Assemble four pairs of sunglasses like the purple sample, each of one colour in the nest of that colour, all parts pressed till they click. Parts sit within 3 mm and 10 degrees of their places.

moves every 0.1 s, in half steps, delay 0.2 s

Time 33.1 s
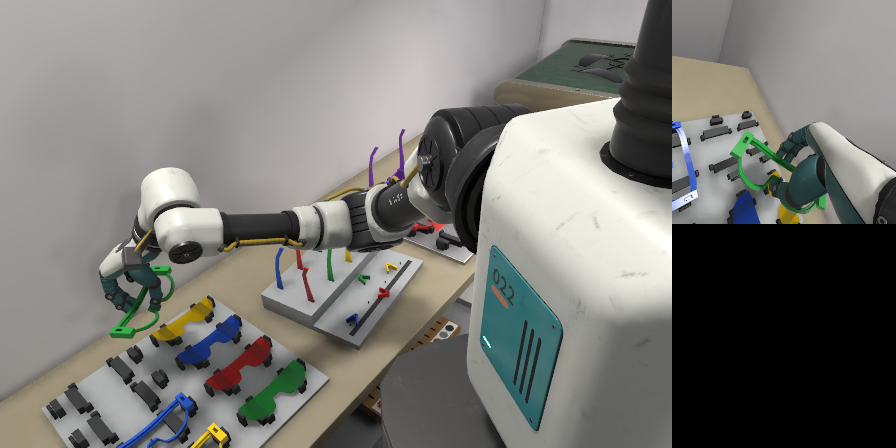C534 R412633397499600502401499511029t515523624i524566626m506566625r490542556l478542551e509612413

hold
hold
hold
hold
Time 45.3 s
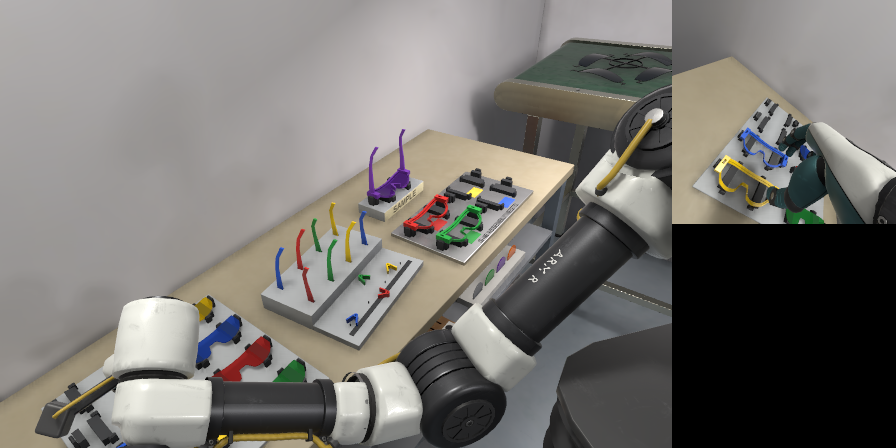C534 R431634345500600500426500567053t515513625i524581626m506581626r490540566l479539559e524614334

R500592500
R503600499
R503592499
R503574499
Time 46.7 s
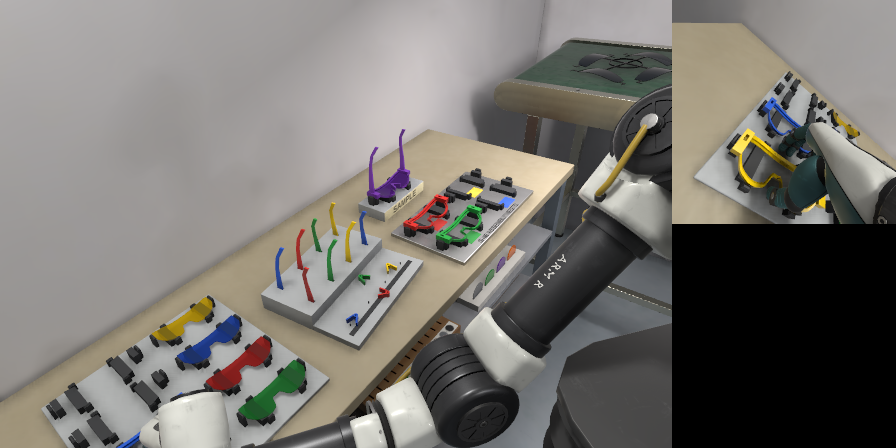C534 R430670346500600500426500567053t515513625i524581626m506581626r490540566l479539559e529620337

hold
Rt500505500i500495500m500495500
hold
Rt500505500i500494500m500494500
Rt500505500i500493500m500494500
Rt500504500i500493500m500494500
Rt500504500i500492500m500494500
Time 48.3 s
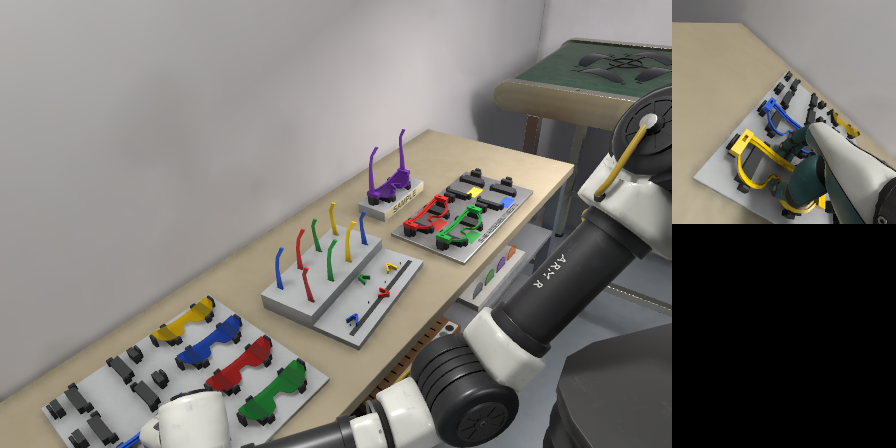C534 R430670346500600500426500567029t515523625i524566626m507567625r490540564l479539557e529620337

R501416498r500500497l500500498
R503390499
R503372499r500501497l500501498
R503366507500498500500
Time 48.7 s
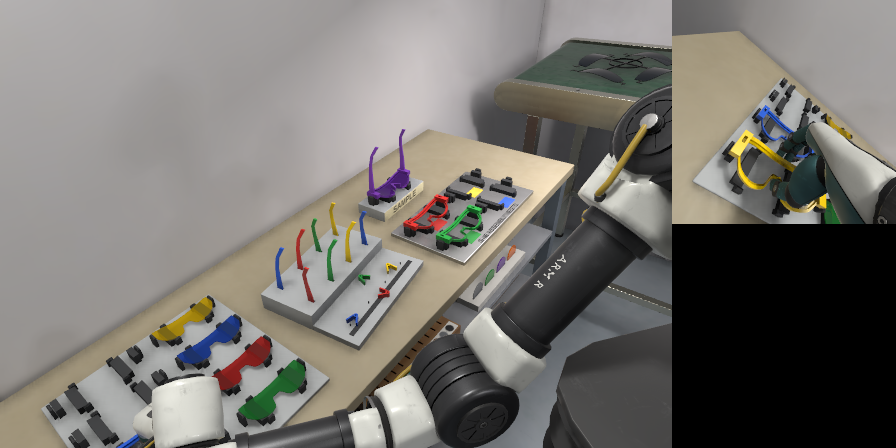C534 R430660346500600500426500567029t514523624i524566626m507567625r490540560l479539555e529619336

R505368526501492498500
R510382554501482498500t502515496r500501498l500501498
R515414588500472500500
R520444614500462500500
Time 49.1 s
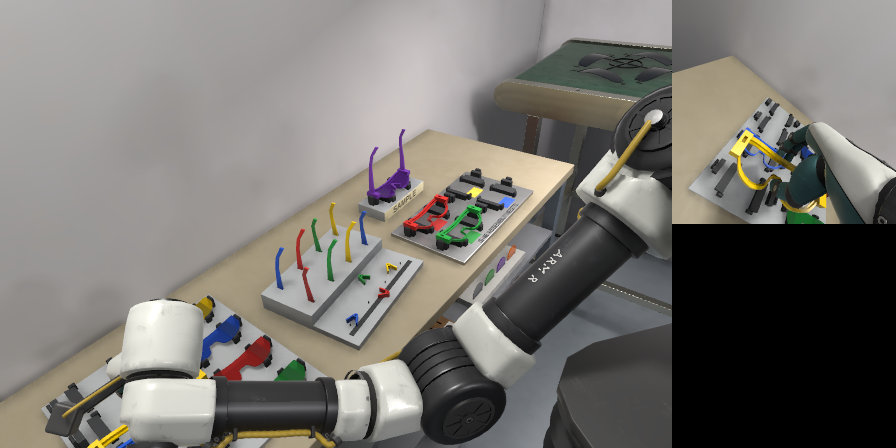C534 R431633348500600500424500565029t514523624i524566626m507567625r490540558l479540553e524615336

R524474628500458500500r499502499l500501499
R523488630500458500500
R522494627500458500500
R522494620500458500500
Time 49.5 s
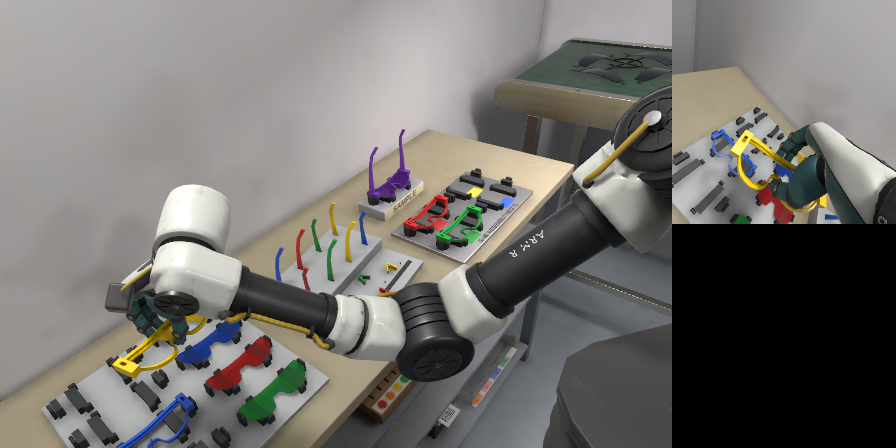C534 R434620372500600500410500543029t514523624i524566626m507567625r490541556l478541551e523616360

R518494595500466500500
R513494564497478501500
R507496532497490501500
R504496509
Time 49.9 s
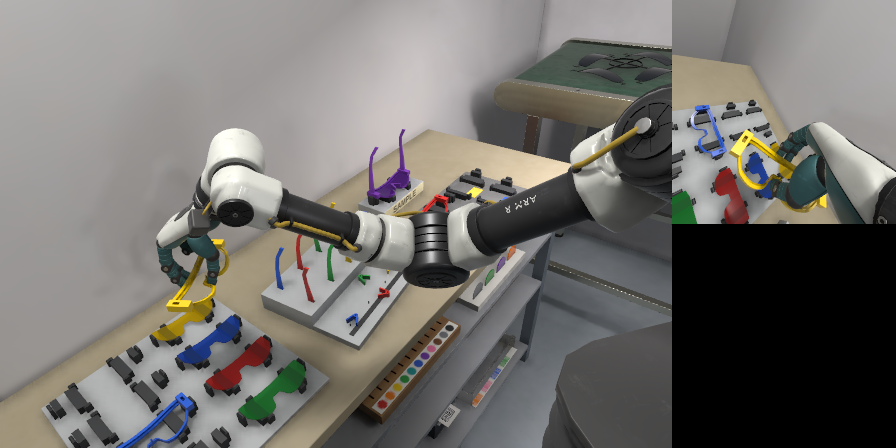C534 R438620397500600501401500514029t514523624i524566626m507567625r490543556l478542550e532611393

hold
R502496497502500501500
hold
R501498498500500500500
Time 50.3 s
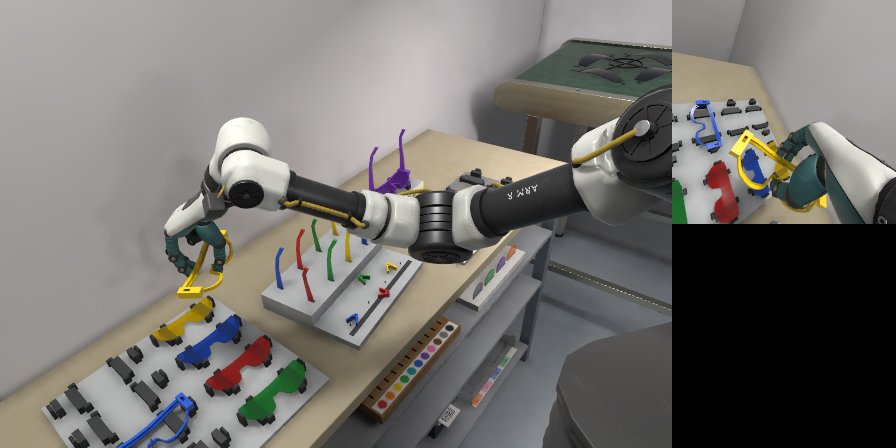C534 R439620402500600500400500510029t514523624i524566626m507567625r490543556l478542550e535608399

hold
Rt503515497m499494498
hold
B499498497
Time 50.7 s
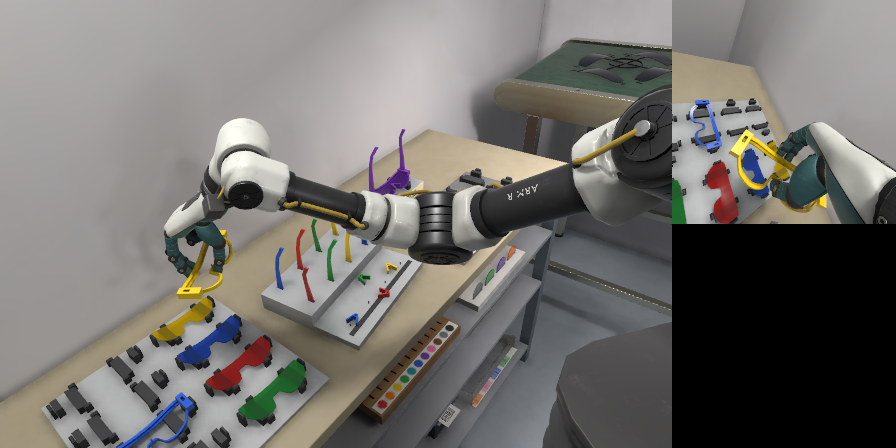C534 R439620402500600500400500510029t514523624i524566626m507567625r490543556l478542550e535608399

B496494492
B493490487
R507496504 B490486482
B487482477
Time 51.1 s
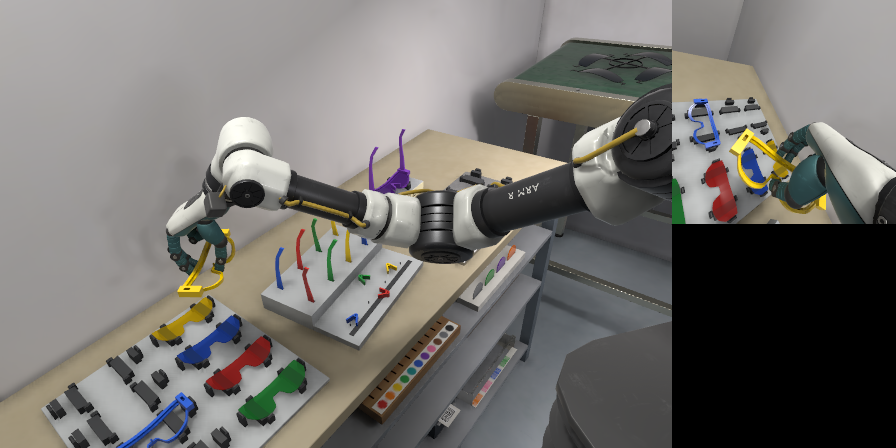C534 R440620404500600500401500511029t515523624i524566626m506567625r490543556l478542550e536608401

B484479472
B482476467
B480473464
B479470461
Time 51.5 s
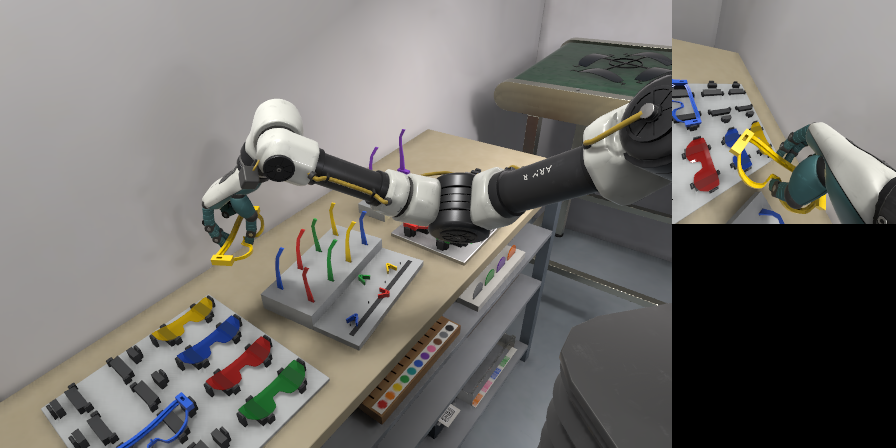C534 R451620423500600500402500518029t515523624i524566626m506567625r490543556l478542550e547608414

B477468458
B475468456
B474467454
B474465453
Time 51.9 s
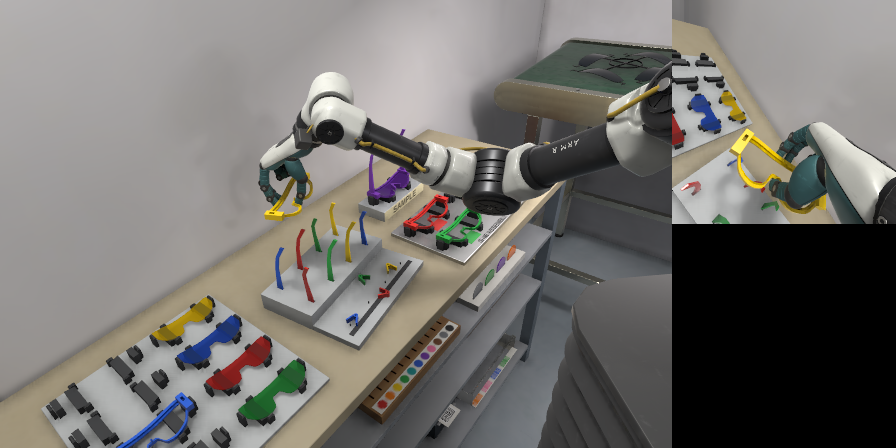C534 R473620454500600500404500529029t515523624i524566626m506567625r490543556l478542550e567608433

Rt501515497 B474465453
B474465453
B475466454
B475467456
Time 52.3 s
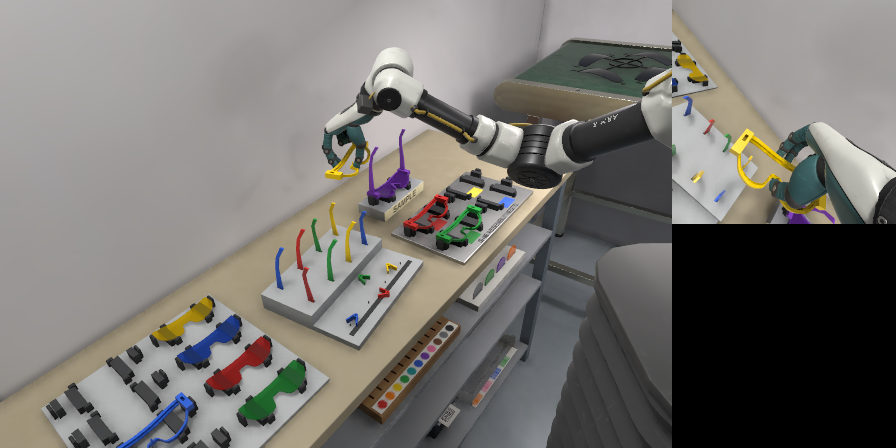C534 R504620486500600500410500543029t515523624i524566626m506567625r490543556l478542550e593608452

B477470459
B479472461
B481474465
B483477469
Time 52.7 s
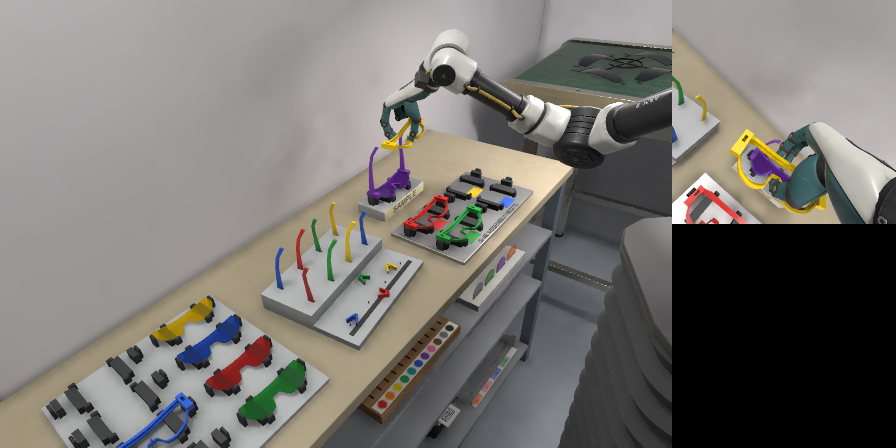C534 R537620513500600500416500555029t515523624i524566626m506567625r490543556l478542550e620608467

B486480474
B488483478
B491487483
B494492488
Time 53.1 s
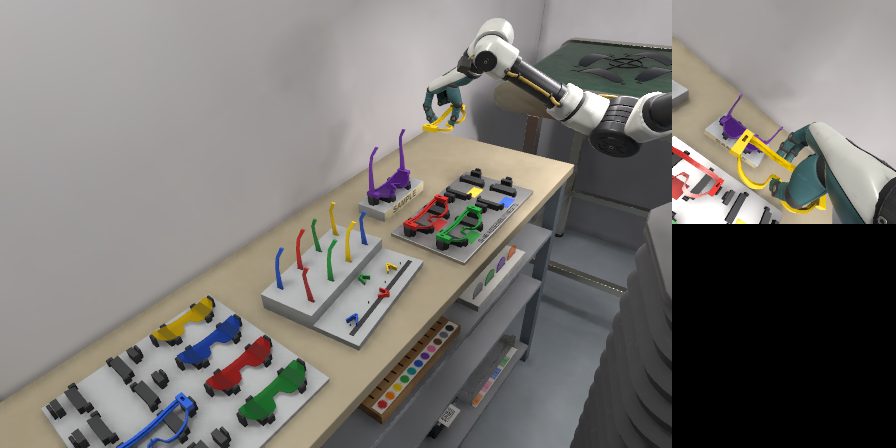C534 R562620529500600500422500562029t515523624i524566626m506567625r490543556l478542550e641608475

B497496494
hold
hold
hold
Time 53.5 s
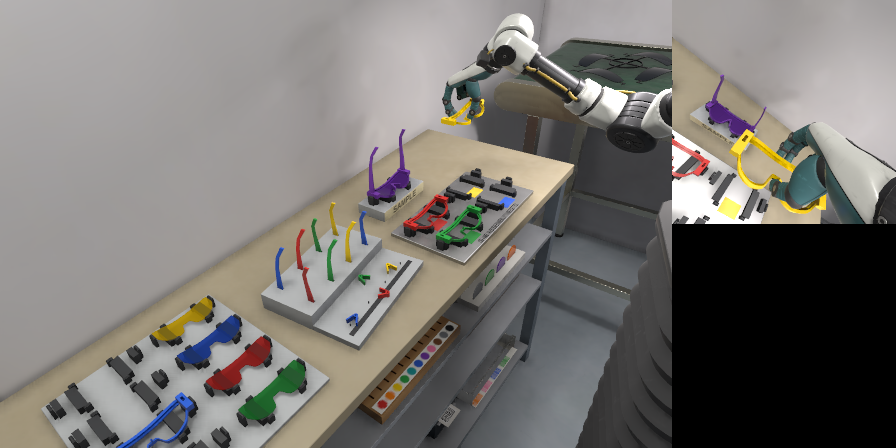C534 R573620535500600500424500565029t515523624i524566626m506567625r490543556l478542550e649608477

Rt500515497i499491498
hold
hold
hold
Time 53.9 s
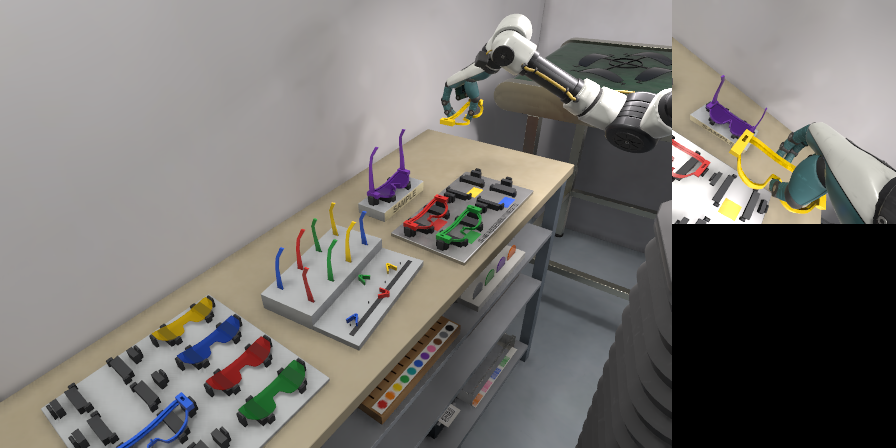C534 R572620535500600500424500565029t515523624i524566626m506567625r490543556l478542550e649608477

hold
hold
Rt503516497
R501496498
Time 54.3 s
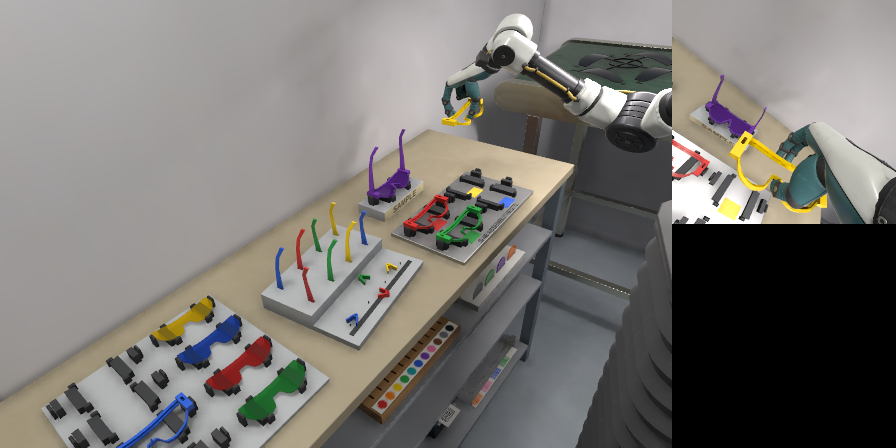C534 R572620535500600500424500565029t513523624i524566626m506567625r490543556l478542550e649608477

hold
hold
R514518497499504502500
R523546497496508502500
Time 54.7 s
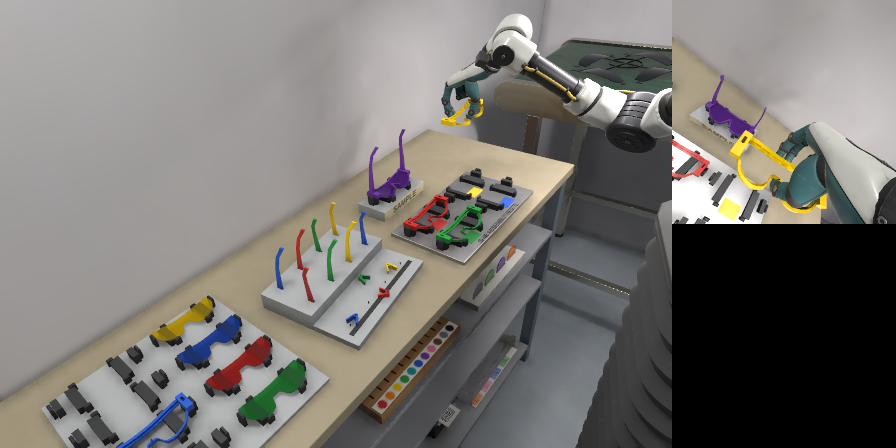C534 R572620535500600500424500565029t514523625i524566626m506567625r490543556l478542550e649608478

R523576497496508502500
R514596499
R505612499
R499612497
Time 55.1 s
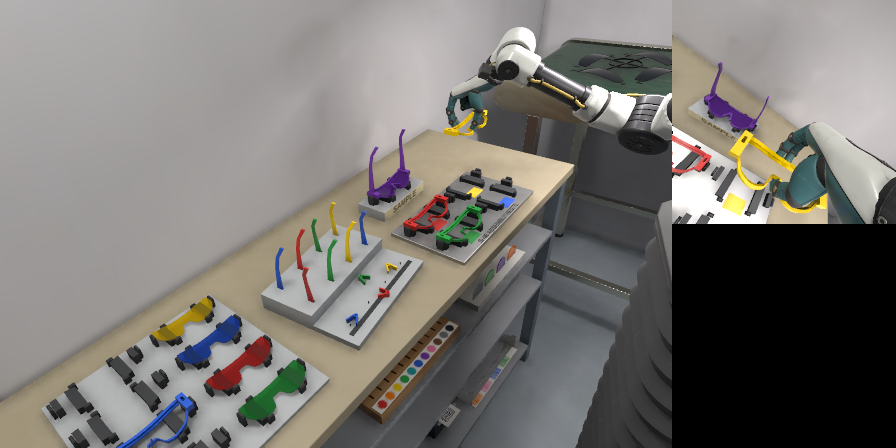C534 R576630535499600498427500569029t514523625i524566626m506567625r490543556l478542550e656611476

R499606497
R500594496
R502570497
R501548498
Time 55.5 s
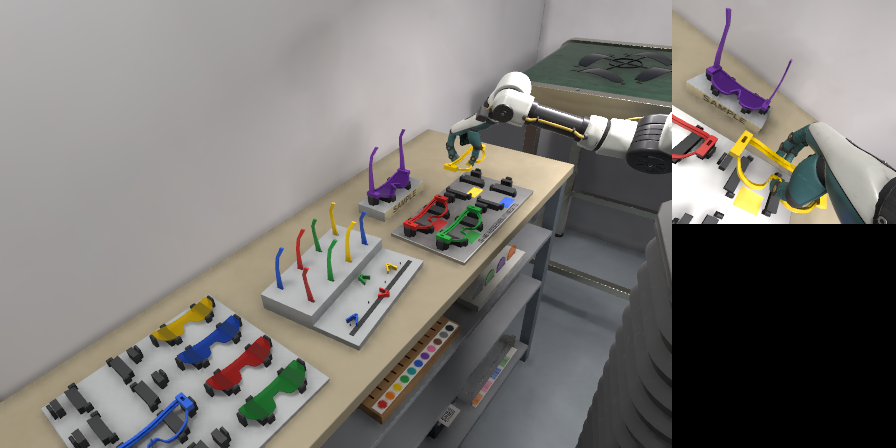C534 R576654535499600498427501569029t514523625i524566626m506567625r490543556l478542550e656618469

R501532498
R499522497
R502512497
hold
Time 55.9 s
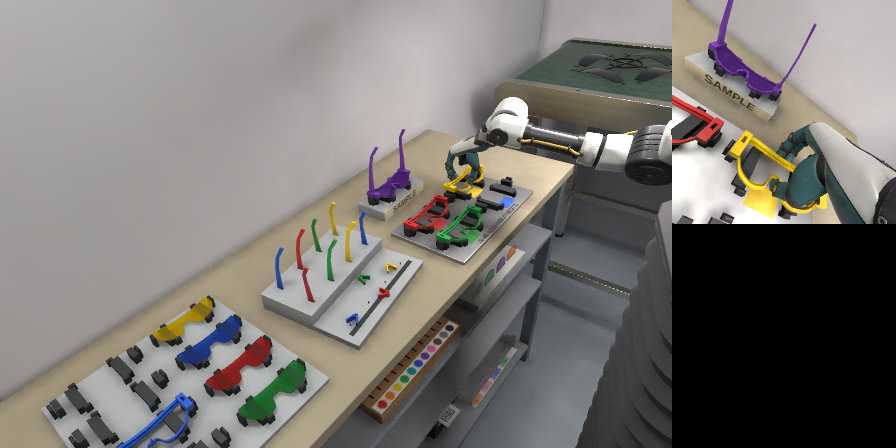C534 R576667535498600498427500569029t514523625i524566626m506567625r490543556l478542550e654622465

hold
hold
R499496497
Rm500495499
hold
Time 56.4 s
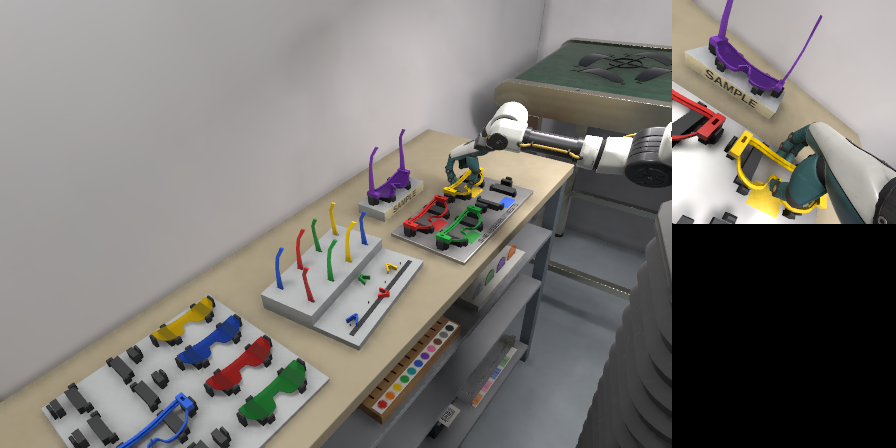C534 R577669535498600498427500569029t514523625i524566626m506567625r490543556l478542550e654622465

hold
Rt501508499i500495499m500497499
Rt500499500i500499500m500500499
Rt500498500i500502500m500502500
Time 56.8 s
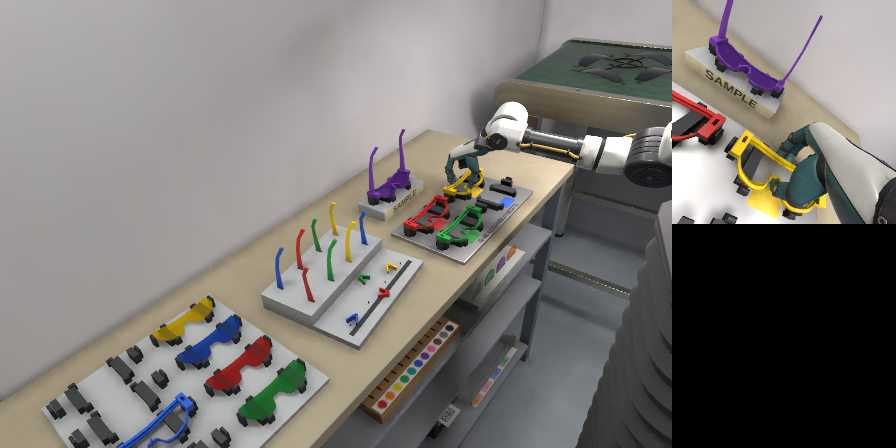C534 R576669535498600498427500569029t514523625i524566626m506567626r490543556l478542550e654622464

Rt500496500i499504500m500504500
Rt501491499i500514499m500510500r500499502l500499501
Rt501490500i500514499m500512500r501497503l501498505
Rt501495500i500510499m500509500r500498506l500499504
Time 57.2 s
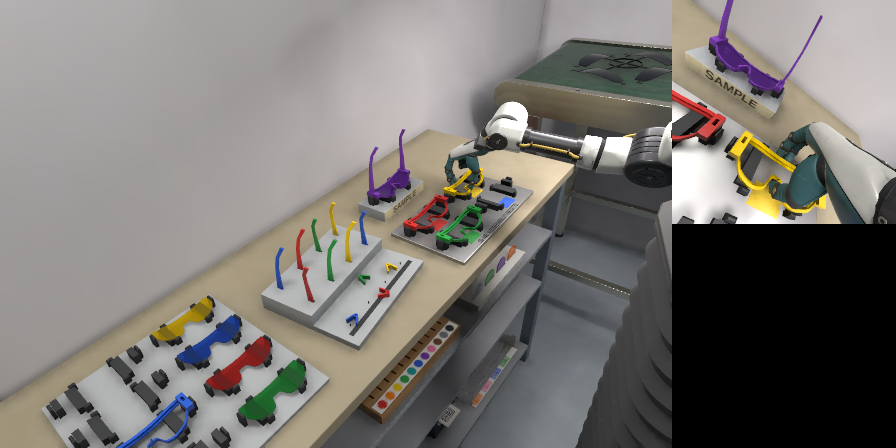C534 R576669535498600498427500569036t514519625i524569626m506570625r490543556l478542550e654622464

Rt500499500i500503500r500499504l501498504
Rr500500503l501499504
Ri500499500r500500502l501499504
R501482498r500500502
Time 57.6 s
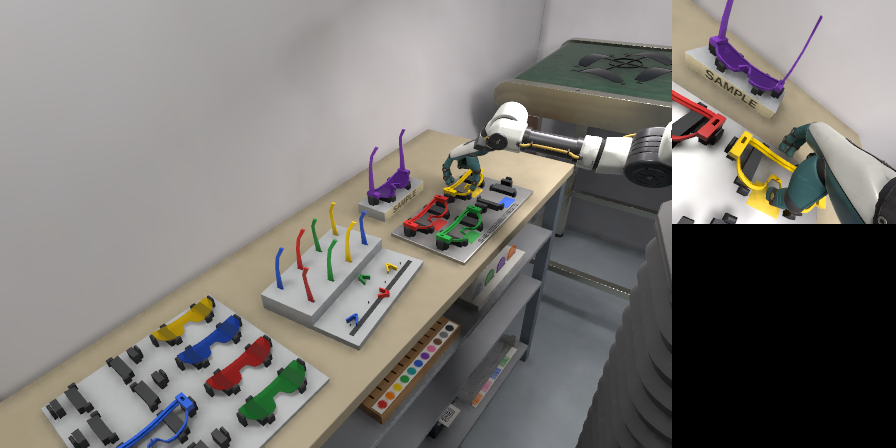C534 R576669535498600498427500569054t515512624i524581625m506580625r490540561l478539555e654622464

R501460498r500500502l500500502
R499430497r500500502
R501400498r500500502
R499376497500502500500r500500502
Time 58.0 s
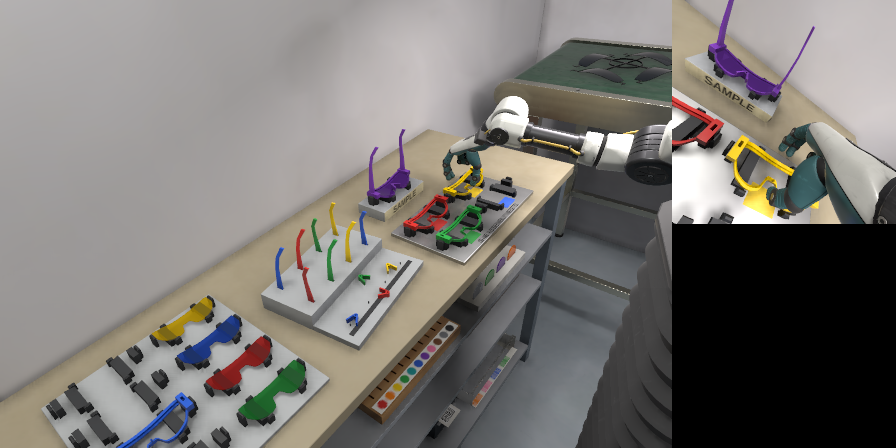C534 R576664535498600498428500569053t515513624i524580625m506581625r490540564l479539559e655621465

R497366493
R479370481500508500500
R455386462500520500500
R430414442499532497500
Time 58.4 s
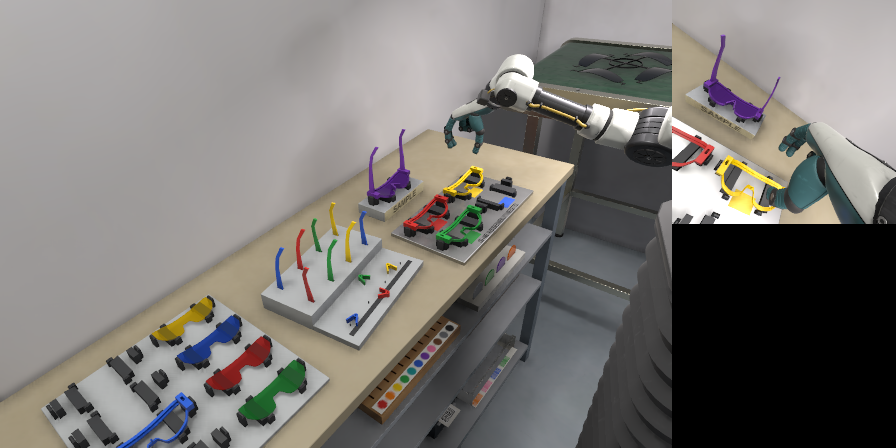C534 R576638534498600499429500570053t515513624i524580625m506581625r490540566l479539560e657615473

R412452429499540497500
R401478420501546498500
R398492416502548497500
R404496419502544497500
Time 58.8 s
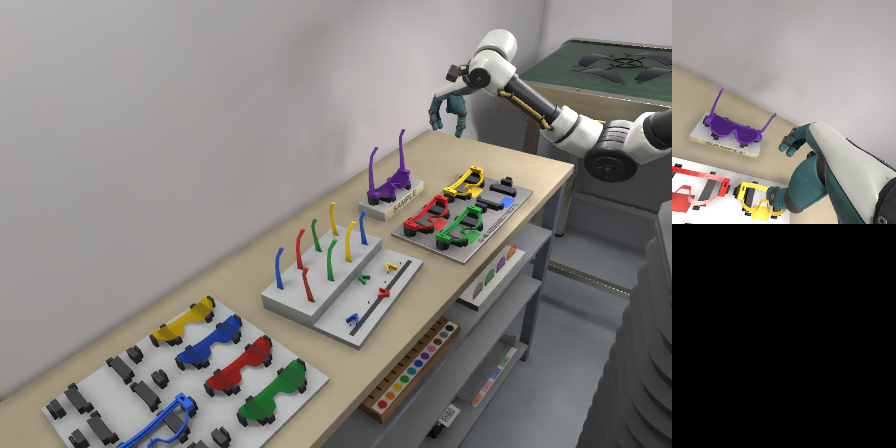C534 R560623522498600499448500586053t515513624i524580625m506581625r490540566l479539560e633617464

R425496434502534497500
R452496455503522499500
R478496478
R495498492500502500500
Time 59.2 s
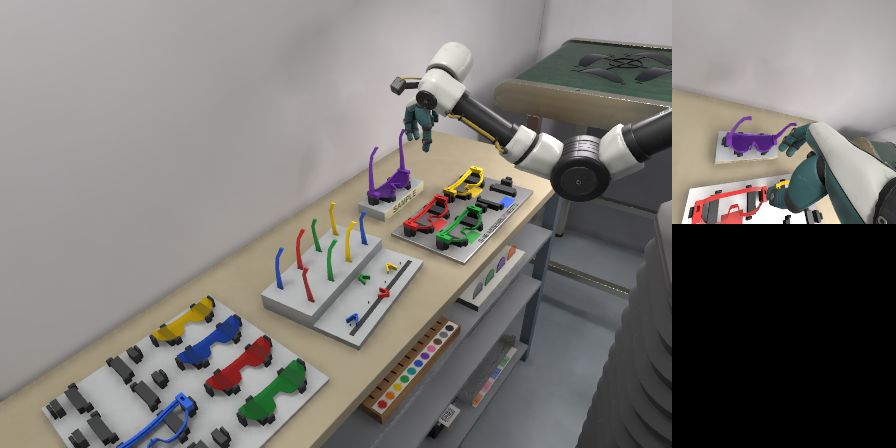C534 R542623507500600500476500597053t515513624i524580625m506581625r490540566l479539560e607613444

hold
hold
B501501501
B505506507
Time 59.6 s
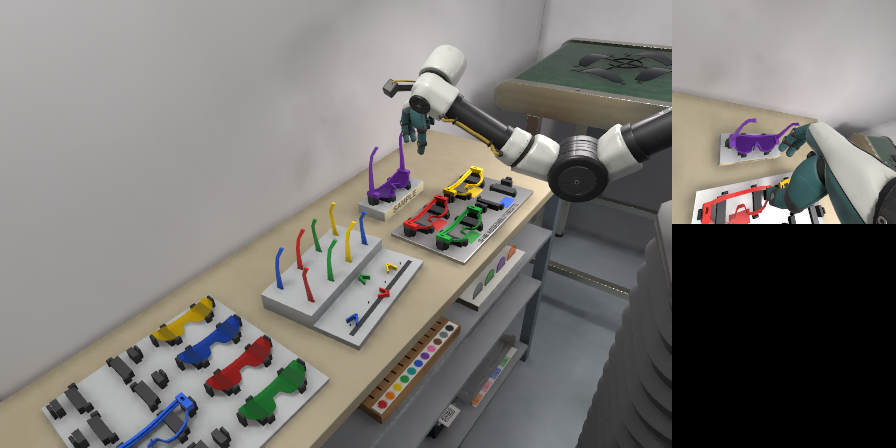C534 R540623506500600500478500598053t515513624i524580625m506581625r490540566l479539560e604611441

B512513517
B519521527
B525529536
B530536544
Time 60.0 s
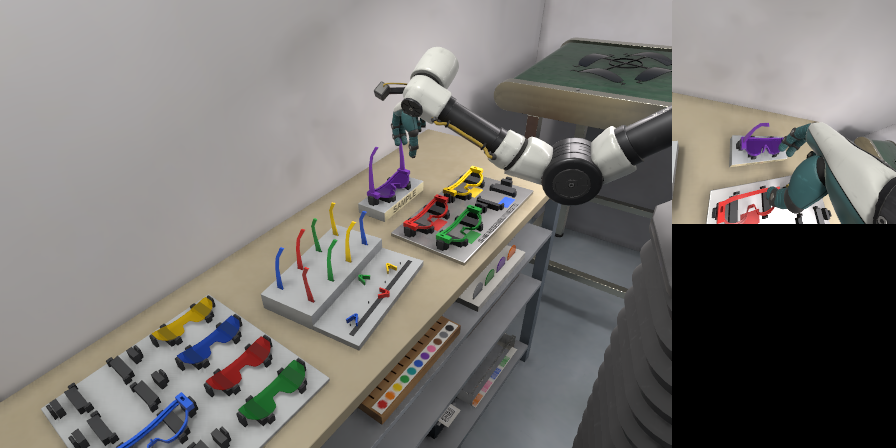C534 R532622500499600500474500597053t515513624i524580625m506581625r490540566l479539560e599611438

B534542551
B537546556
B540549561
B541551563
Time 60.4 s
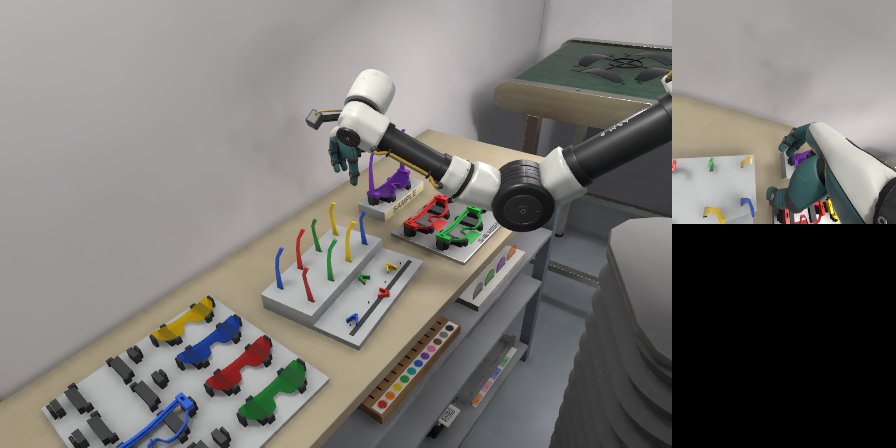C534 R494623472500600500461500592053t515513624i524580625m506581625r490540566l479539560e573611422

B542552564
B541551563
B540549560
B537545556
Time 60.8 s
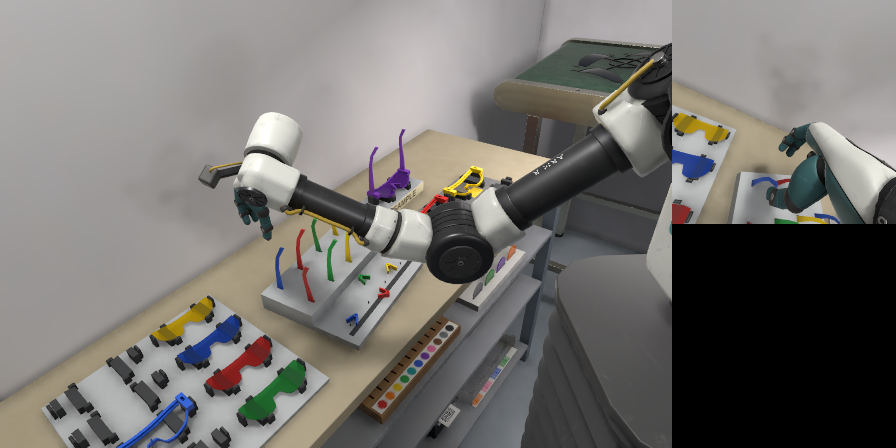C534 R453623427500600500444500583053t515513624i524580625m506581625r490540566l479539560e540611394

B533541550
B528534542
B523527534
B517520525
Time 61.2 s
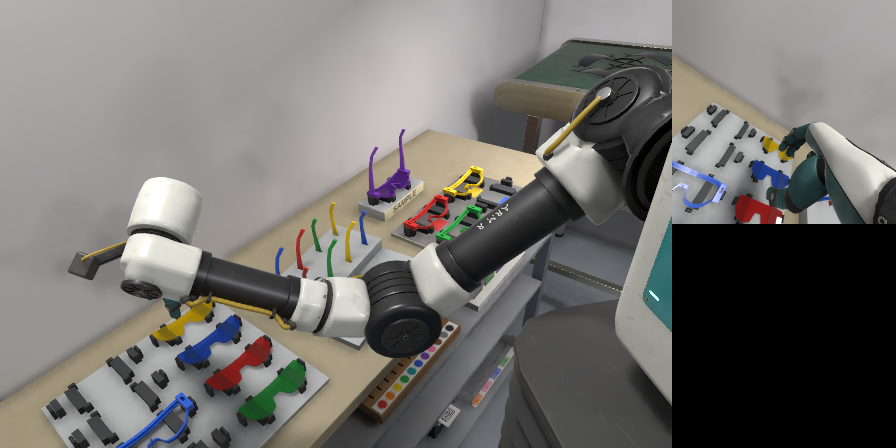C534 R424623382500600500431500573053t515513624i524580625m506581625r490540566l479539560e515612363

B511512516
hold
hold
hold
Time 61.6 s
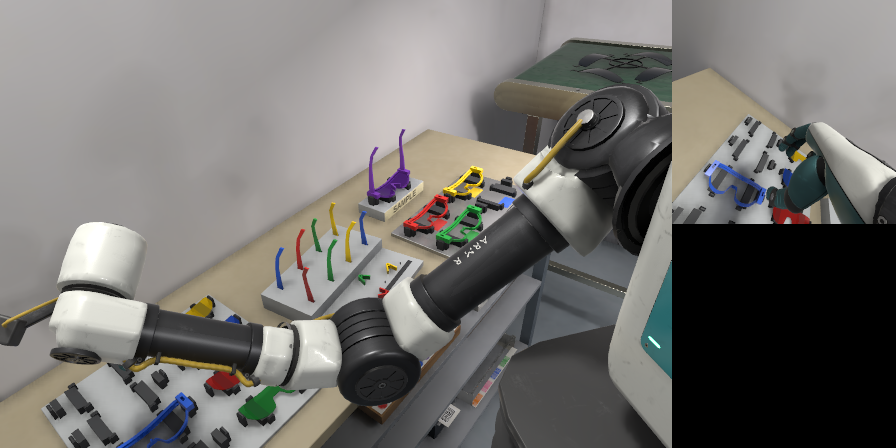C534 R415623363500600501426499568053t515513624i524580625m506581625r490540566l479539560e505612347

hold
hold
hold
hold
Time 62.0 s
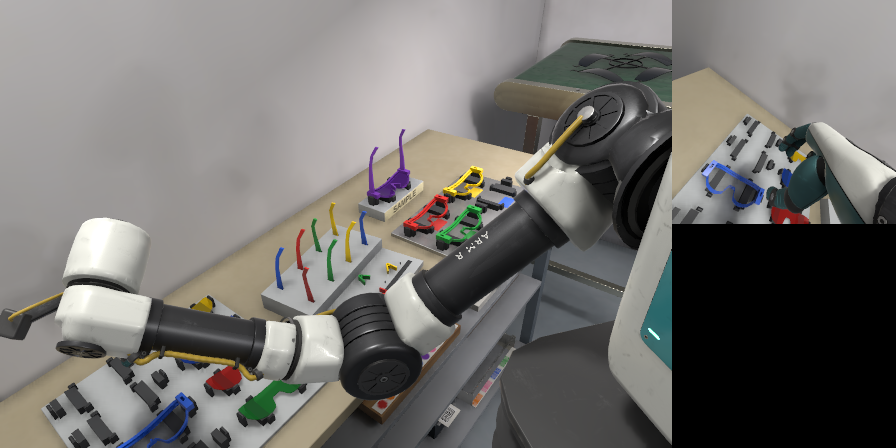C534 R416623365500600500427500568053t515513624i524580625m506581625r490540566l479539560e505612347

hold
hold
R497524489
R490558478500498500500
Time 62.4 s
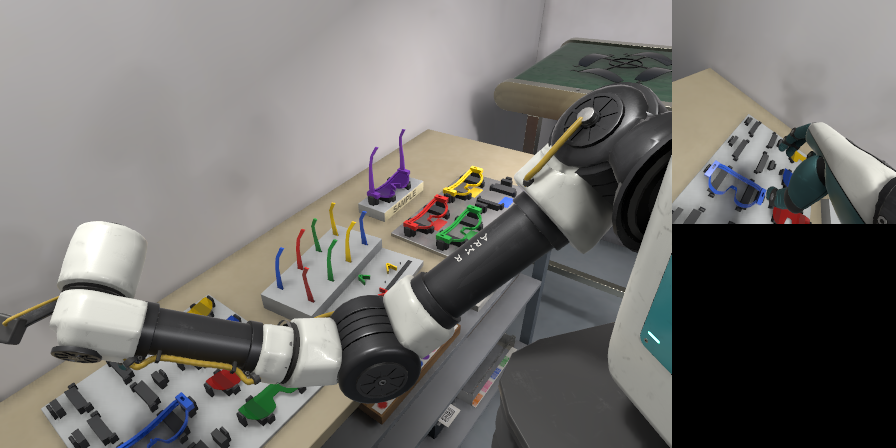C534 R415623364500600500426500568053t515513624i524580625m506581625r490540566l479539560e505611347

R491592480
R498614492
R501626498
R503622499
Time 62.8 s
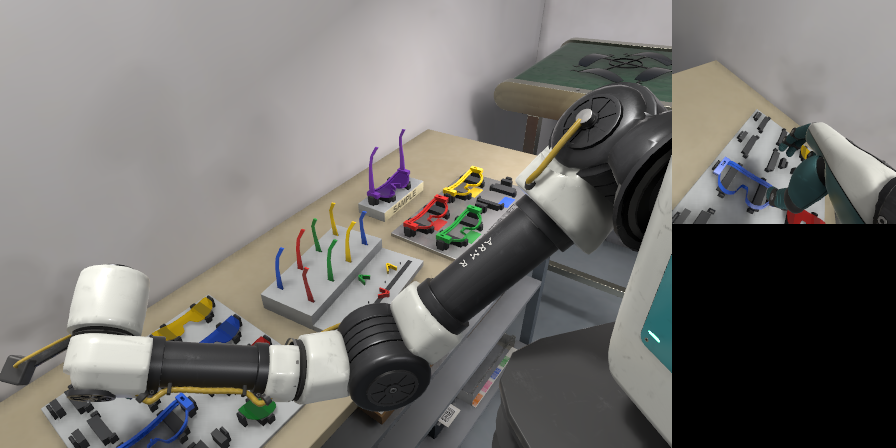C534 R413638361500600500426500567053t515513624i524580625m506581625r490540566l479539560e507614345

R503602499
R503578499
R503552499
R503536499
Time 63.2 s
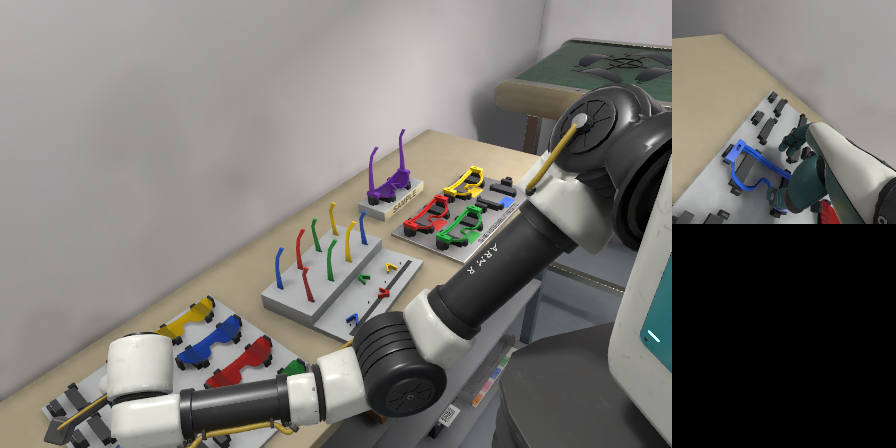C534 R413663361500600500426500567053t515513624i524580625m506581625r490540566l479539560e512619346

R503516499
hold
hold
hold
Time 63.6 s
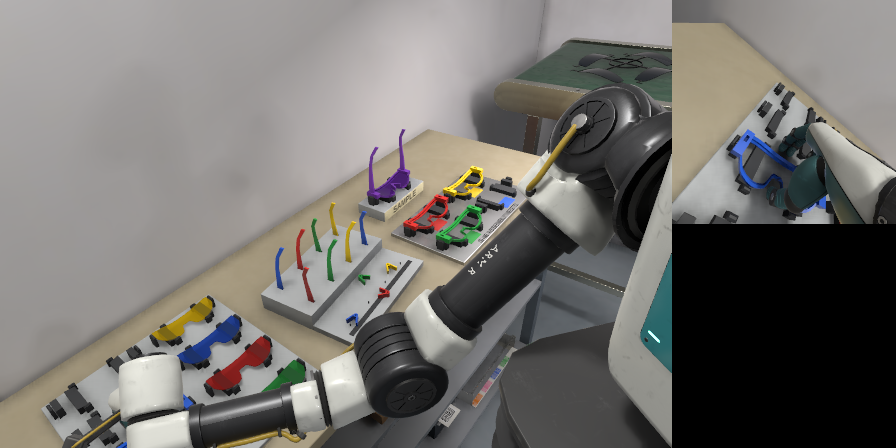C534 R413670361500600500426500567053t515513624i524580625m506581625r490540566l479539560e513619346

hold
Rt500505500i500495500m500495500
hold
Rt500505500i500495500m500495500
Rt500504500i500495500m500495500
Rt500504500i500495500m500495500
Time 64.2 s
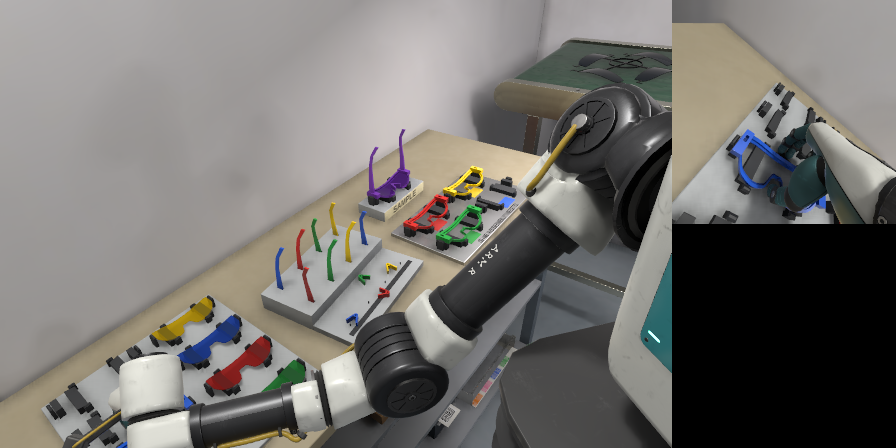C534 R413670361500600500426500567045t515516624i524576625m506576625r490540566l479539560e513619346

Rt500504500i500495500m500495500
Rt500504500i500495500m500495500
Rt500504500i500495500m500495500
Rt500504500i500495500m500495500
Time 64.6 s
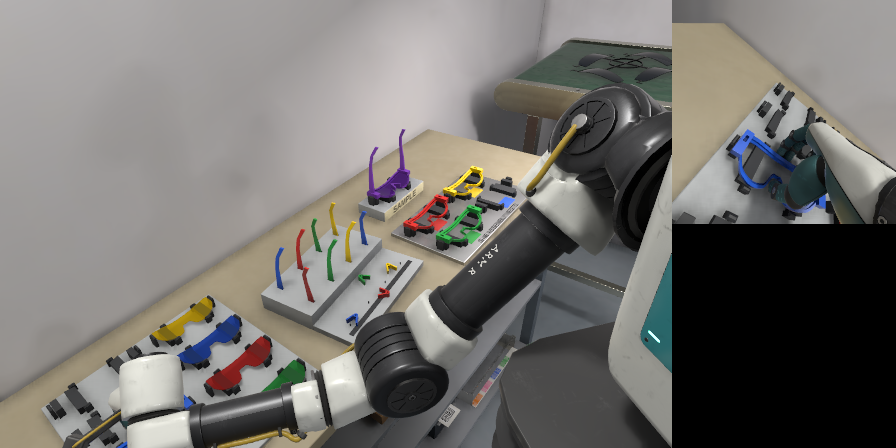C534 R413670361500600500426500567035t515521624i524570625m506570625r490540566l479539560e513619346

Rt500501500i500499500m500499500
Rt500507499i499498499m500498499r500500499l500500499
Rt501513497i499496499m500496498r500500497l501500497
Rt501516496i499494498m500494497
Ri499493498r500500497
R501486498i499491498m500492498r500500497l501500497
